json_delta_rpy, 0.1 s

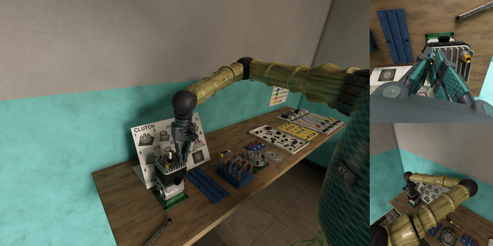R 592 -227 224, 0 0 -100, 86 50 0, 8. Base. Camera 453 347 642, 21 -89 -41, -97 -24 4

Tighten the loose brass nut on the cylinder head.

{"arm": {"rotation": {"roll": 0.5, "pitch": 0.0, "yaw": -11.0}, "grip": 0.00}}
